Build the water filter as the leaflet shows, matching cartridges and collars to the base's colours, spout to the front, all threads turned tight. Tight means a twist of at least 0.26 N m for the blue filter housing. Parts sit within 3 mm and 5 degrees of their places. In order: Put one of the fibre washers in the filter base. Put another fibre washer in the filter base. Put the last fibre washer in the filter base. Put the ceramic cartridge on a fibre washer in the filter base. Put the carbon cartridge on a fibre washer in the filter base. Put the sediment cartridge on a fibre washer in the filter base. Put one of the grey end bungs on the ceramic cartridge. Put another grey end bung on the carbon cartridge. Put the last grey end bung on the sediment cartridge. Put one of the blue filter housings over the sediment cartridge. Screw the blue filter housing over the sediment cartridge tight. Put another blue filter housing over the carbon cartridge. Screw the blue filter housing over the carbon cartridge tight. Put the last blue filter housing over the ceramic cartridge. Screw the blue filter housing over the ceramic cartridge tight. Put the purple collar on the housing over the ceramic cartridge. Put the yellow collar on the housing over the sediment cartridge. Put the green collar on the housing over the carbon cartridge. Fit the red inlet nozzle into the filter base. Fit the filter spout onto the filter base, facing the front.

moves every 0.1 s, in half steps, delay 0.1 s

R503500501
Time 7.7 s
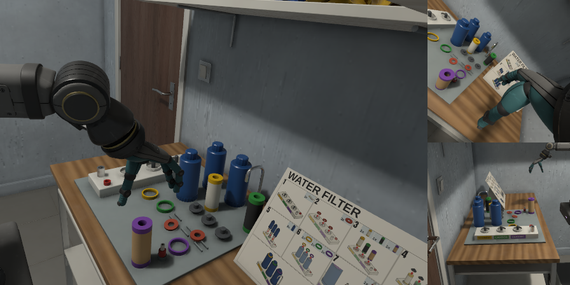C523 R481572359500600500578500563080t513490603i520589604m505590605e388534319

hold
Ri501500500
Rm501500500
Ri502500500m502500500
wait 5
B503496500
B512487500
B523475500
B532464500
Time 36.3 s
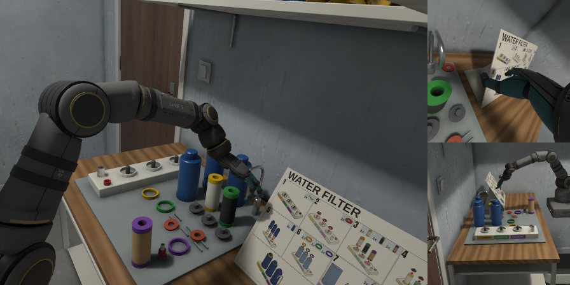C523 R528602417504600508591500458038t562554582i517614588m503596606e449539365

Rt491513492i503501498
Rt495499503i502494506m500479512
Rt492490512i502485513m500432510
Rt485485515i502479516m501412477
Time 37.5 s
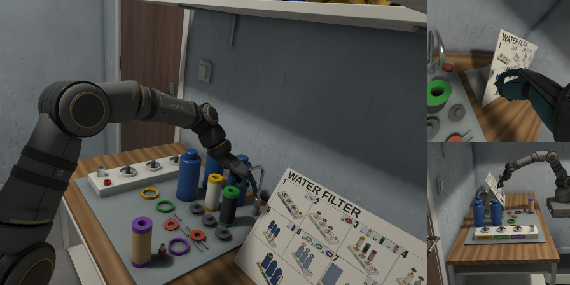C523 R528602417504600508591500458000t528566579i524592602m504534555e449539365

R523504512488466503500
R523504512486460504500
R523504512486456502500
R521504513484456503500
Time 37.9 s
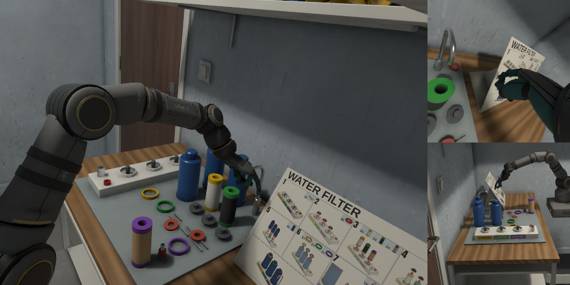C523 R531602419501600502597499475000t527566579i524592602m504534554e451540366

R521506513483456501500
R523506514484456498500
R529510516484456498500
R537514521483456496500
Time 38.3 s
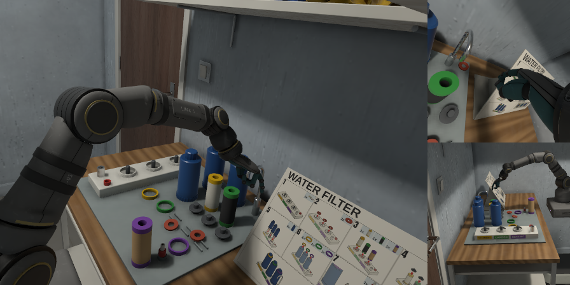C523 R535603421501600492600499502000t527566579i524592602m504534554e454541366

R549520529483456496500
R553526532485456496500
R551528528487454495500
R545526524486454493500
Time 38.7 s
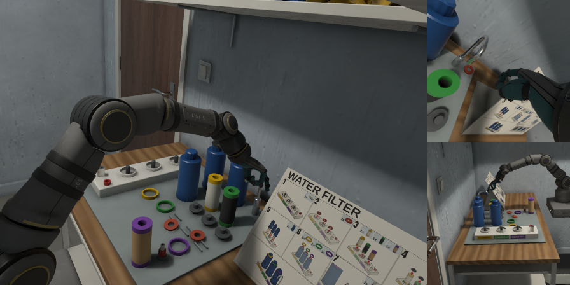C523 R542606425506598483596499528000t527566579i524592602m504534554e460546369

R540524522487456490500
R536524519487456490500
R534524518487456490500
R535526516488456488500
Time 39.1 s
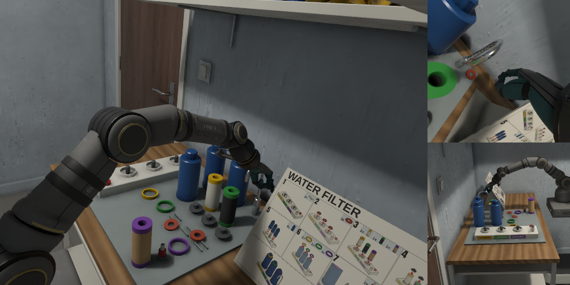C523 R550611429516596477585498553000t527566579i524592602m504534554e466550370

R533532516488456488500
R533544516490456487500
R533558516490456487500
R530574513493460488500
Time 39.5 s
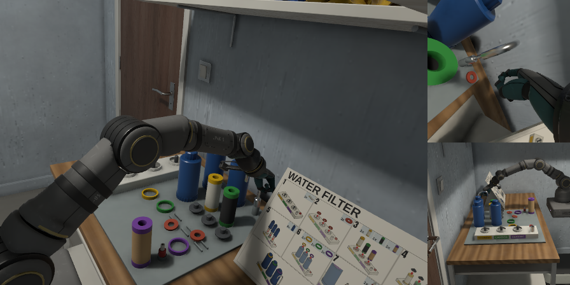C523 R556616432529593476568498573000t527566579i524592602m504534554e471554369

R524588511493468490500
R517586508497478493500
R509574505498488496500
R503548501
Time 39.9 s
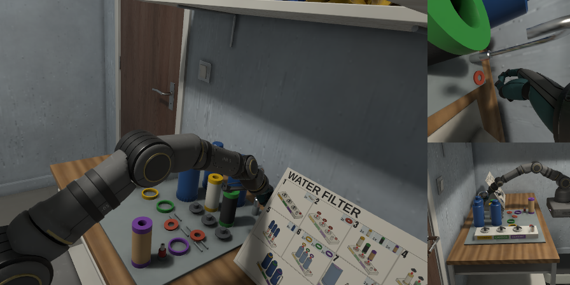C523 R561630434539590479551498586000t527566579i524592602m504534554e477561370

R502524499
hold
hold
hold
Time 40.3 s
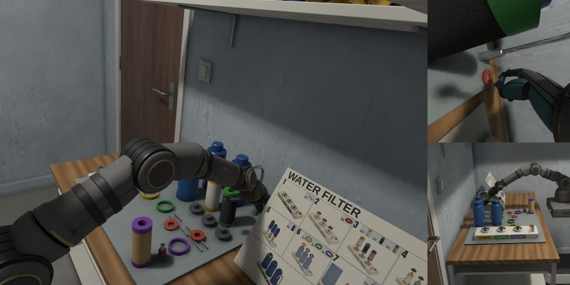C523 R561637435540589480550498587000t527566579i524592602m504534554e478564371

R497514499500498500500
R498528501
R498538501
R500536500
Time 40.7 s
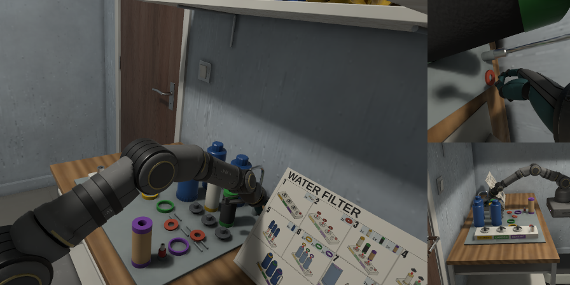C523 R561640435540589480549498587000t527566579i524592602m504534554e478565371

R500530500
R501524497
R498514496
R492506491
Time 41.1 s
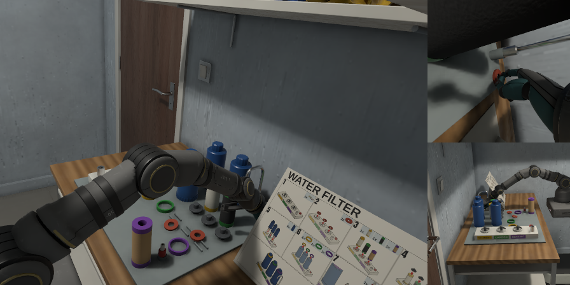C523 R561645435540589480549498587000t527566579i524592602m504534554e479568373

R480502485
R468498477
R457498471
R453498466
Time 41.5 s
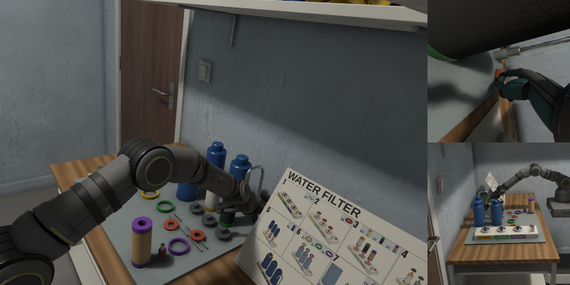C523 R557645432541589480549497587000t527566579i524592601m504534554e477565373

R452498464
R452500464
R451500462
R454500463
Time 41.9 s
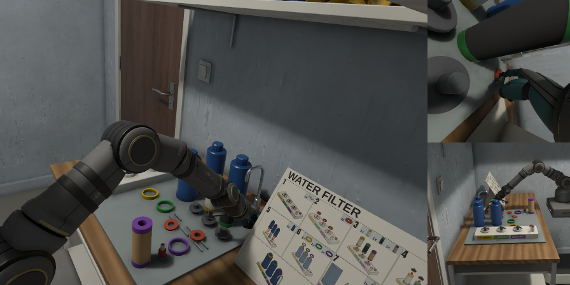C523 R549645426541589480549497587000t527566579i524592601m504534554e469557374

R460498467
R469498474
R480498485
hold
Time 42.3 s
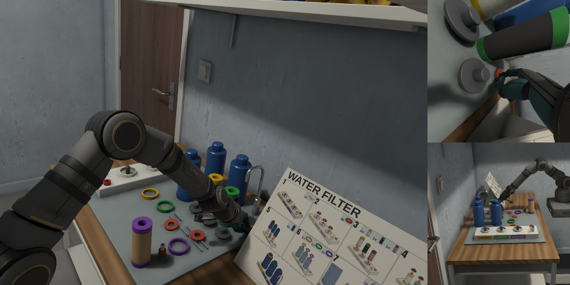C523 R542645421541589480549497587000t527566579i524592601m504534554e462552375

hold
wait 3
R500502500
hold
R501502502
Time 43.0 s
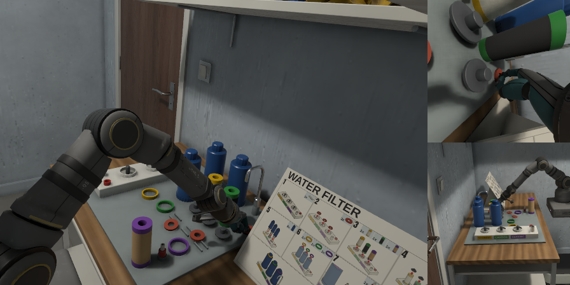C523 R541645421540589480549497587000t527566579i524592601m504534554e461552375

hold
hold
hold
R502480499
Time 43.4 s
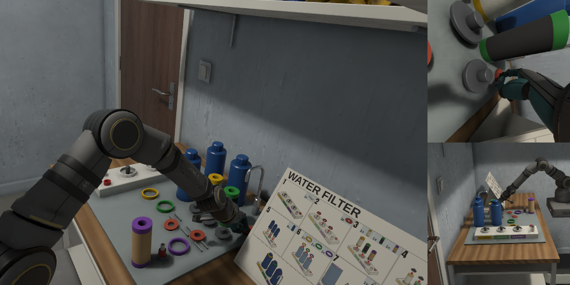C523 R541646421540589480549498587000t527566579i524592601m504534554e461552375

R504462500
R505452502503506507500
R507456506509512516500
R513462514515518524500
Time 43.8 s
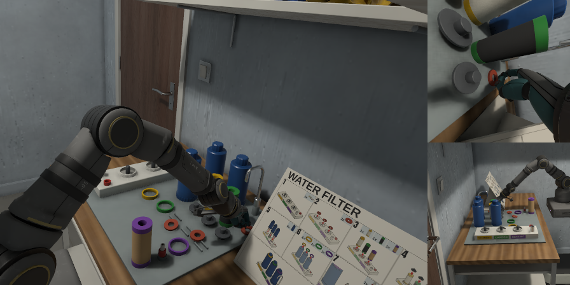C523 R542640421538590480550498586000t527566579i524592601m504534554e461549372

R517466525520522531500
R522476541521524534500
R525490548523524534500
R522510547522522532500
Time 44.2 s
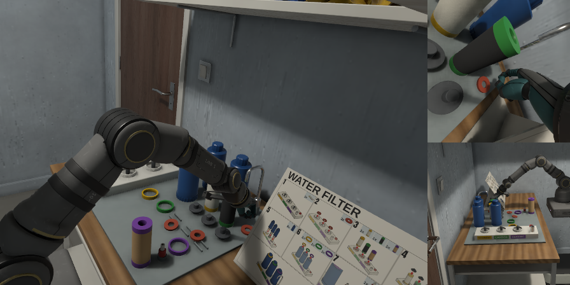C523 R544635427520597487562499579000t527566579i524592601m504534554e470549364

R519526540523520527500
R514534527518516523500
R509534516515512515500
R505524507510508509500
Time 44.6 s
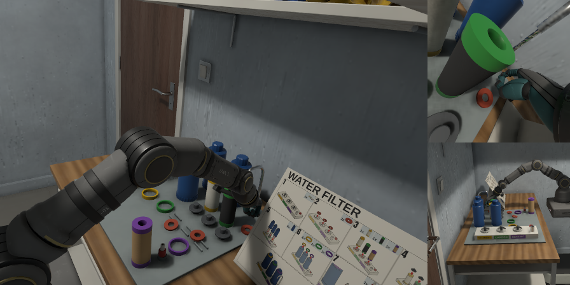C523 R546639433503600497570500571000t527566579i524592601m504534554e478557364

hold
hold
hold
hold
Rt500498502i499500500
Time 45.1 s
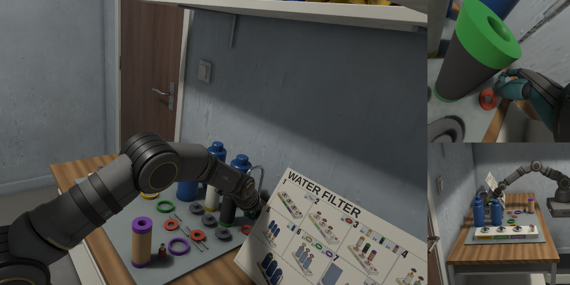C523 R547642434500600500572500569000t527566579i524592601m504534554e480559364

Rt499487513i496499501m500500501
Rt495463526i493498502m500501504
Rt490441525i493497503m501501506
Rt489438513i494497502
Rt489456501i494497501m501502506
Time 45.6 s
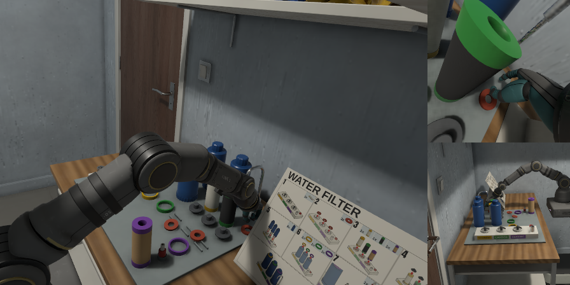C523 R547642434500600500572500569014t524536603i518592603m505535557e480559364

Rt493476496m500502504
Rt496489497i498500500
hold
Rt500506500i500495502
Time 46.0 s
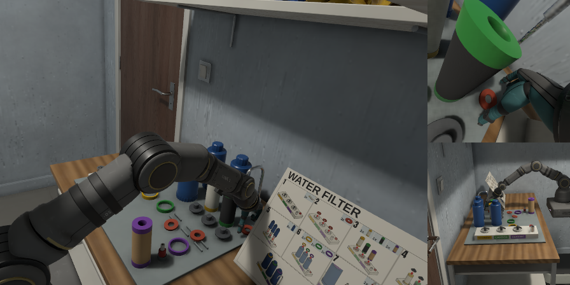C523 R547642434500600500572500569058t513492604i513589604m505536562e480559364

Rt500511496i500490498
Rt500514490i500489496
Rt500511488i500489489
Rt500503494i500496494
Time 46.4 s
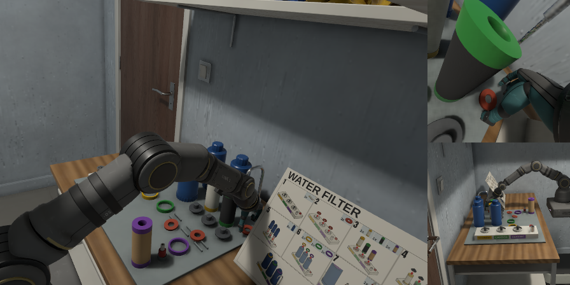C523 R547642434500600500572500569043t513502601i513578603m505537563e480559364

Rt500502496i500496494
Rt500502498i500499500m500500499
Rm500500498
R499508498t499500500i499500500m500500499
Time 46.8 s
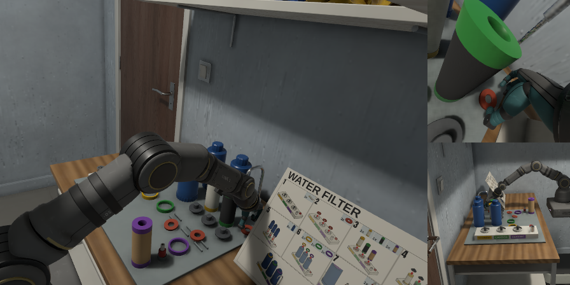C523 R547642434500600500572500569034t513507593i513572596m505537563e480559364

R497524499498500501500t499500500i500498498
R497538497t500499500i500499497m500500501
R497540499t500501499i501500500
R499532498t500499500i500500499
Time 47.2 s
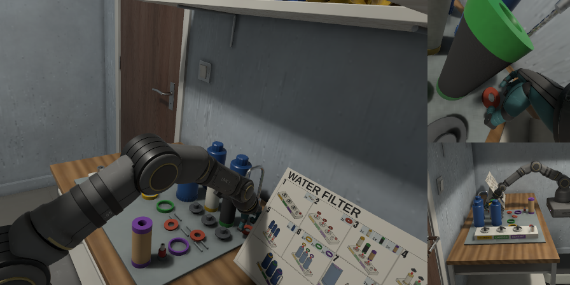C523 R546645434500600500572500569033t513508593i513571595m505537562e481561365

Ri500500499
hold
hold
R499506498t500505498i500495498
Rt501511498i501489498
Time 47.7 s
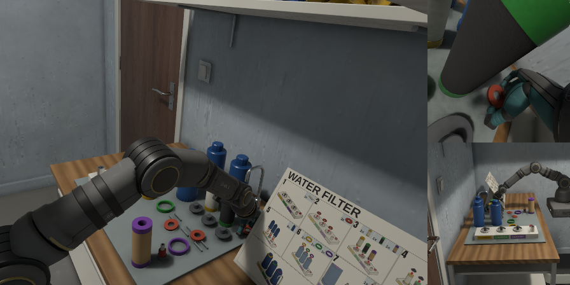C523 R546648434500600500572500569033t513508592i513571593m505537562e481562366

Rt501512499i501488499
R500504500t501505499i501495500
Rt500499500i500500499
Ri500500499m500500499
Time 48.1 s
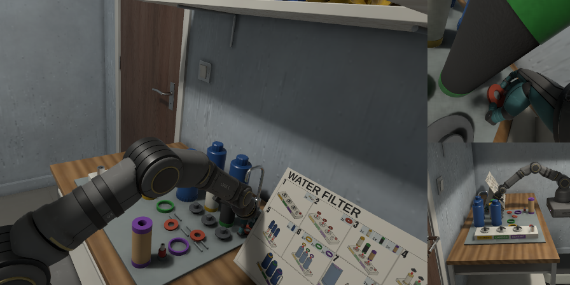C523 R546649434500600500572500569025t513514591i513565592m505537562e481562366

Rm500500498
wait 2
R499494498
R499484498
R500474500
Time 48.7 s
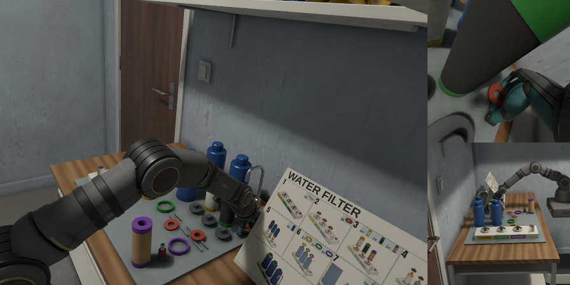C523 R546649434500600500572500569026t513513591i513566591m505537560e481562366

R500460500t500501499
R500438500
R499412498
R496386500
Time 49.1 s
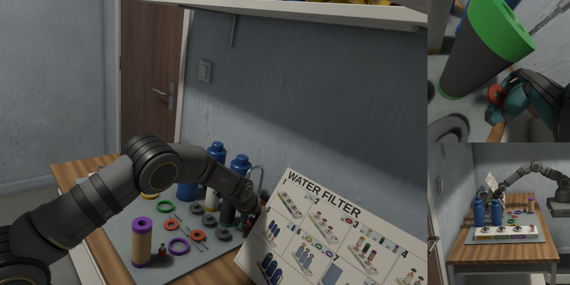C523 R546643434500600500572500569026t513513590i513566591m505537560e480559365

R491372499500502500500
R484364498
R475364498
R460368498500502500500
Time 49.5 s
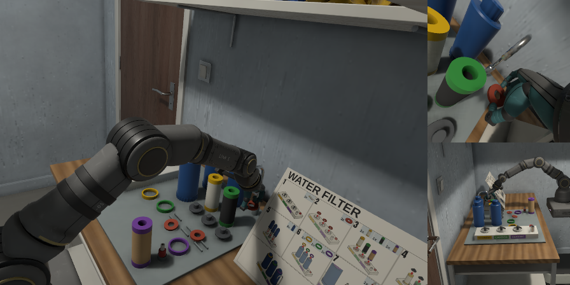C523 R545623434500600500573500569026t513513590i513566591m505537560e475551361

R440380497
R412412497500504500500
R388448498
R372482507499506503500
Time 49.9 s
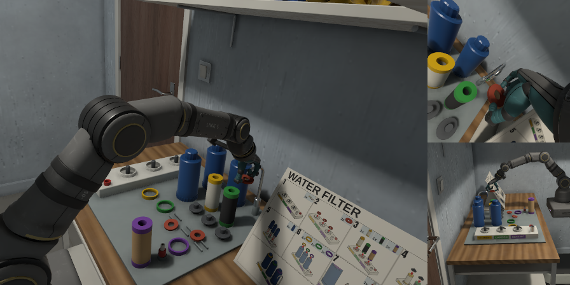C523 R535602434501600500574500568026t513513590i513566591m505537560e466541357

R367502520
R370514536498506501500
R373516550500504500500
R379518563500504500500
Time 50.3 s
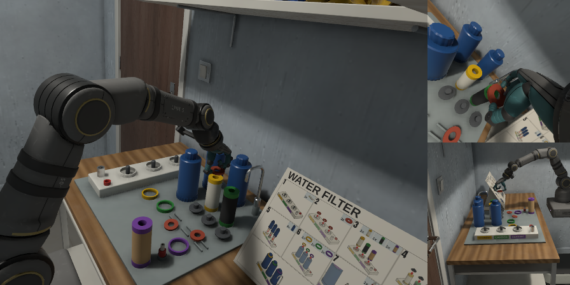C523 R513600437500600500576500565026t513513590i513566591m505537560e453534354

R385518571501504502500
R388520579499504503500
R391522581501504502500
R391524581500504500500
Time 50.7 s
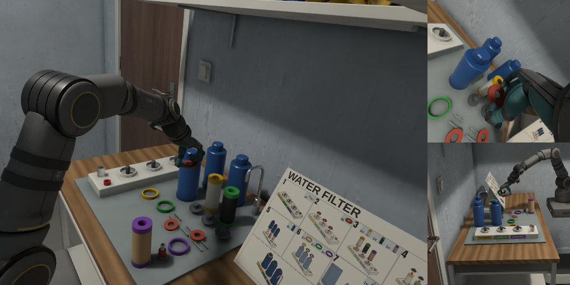C523 R492603448500600499577500563026t513513590i513566591m505537560e447535359

R390528580e480534559
R390530578
R392534577
R393538574
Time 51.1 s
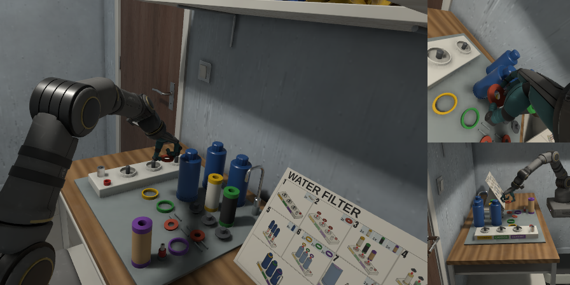C523 R473608463500600499578501562026t513513590i513566591m505537560e444541369

R392542572
R393548570
R396550566
R406554560
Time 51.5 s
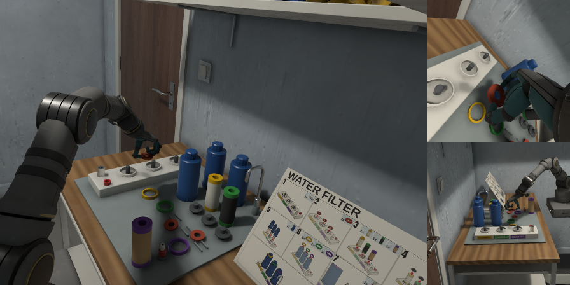C523 R454615476500600499578501562026t513513590i513566591m505537560e438551381

R420554552
R442552538
R462544523503498501500
R481528512
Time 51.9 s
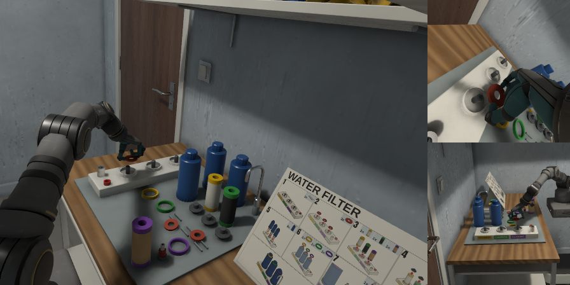C523 R439625485500600499578501562026t513513590i513566591m505537560e431565390

hold
hold
R502500499500500500500
hold
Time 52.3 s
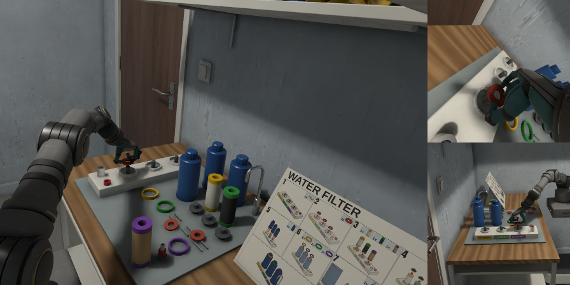C523 R437629487500600500578500563026t513513590i513566591m505537560e429569392

hold
R503508497
R504516494
R504526494
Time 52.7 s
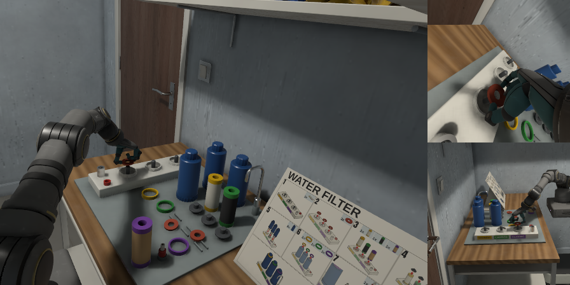C523 R437629487500600500578500563026t513513590i513566591m505537560e429569392

R504528494
R503528497
R502524499
R502516499
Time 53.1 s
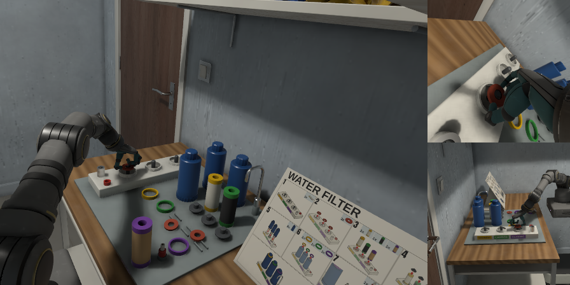C523 R437634486500600500578500563026t513513590i513566591m505537560e429569392

Rt500499500i500501500
Rt499498500i500502500
Rt499497500i500502500
Rt500497501i500502501
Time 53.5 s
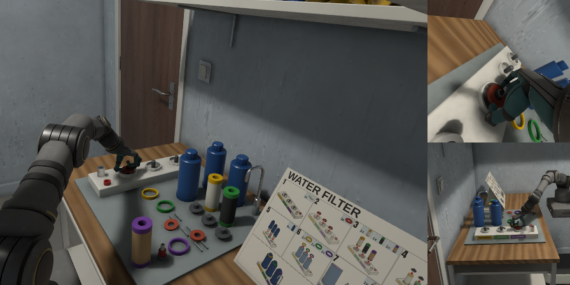C523 R437636486500600500578500563027t513512590i513568591m505537560e429570392

Rm500500501
Rt500498501i500502501
Rm500500502
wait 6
R501498497
hold
hold
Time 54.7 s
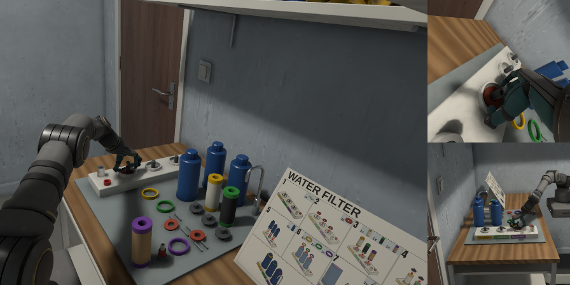C523 R437636486500600500578500563032t513509592i513570592m505537562e429570392

R502498499
hold
R502496499
R505480496
R511464489500504500500t500499501i500501501
R536462467500510500500
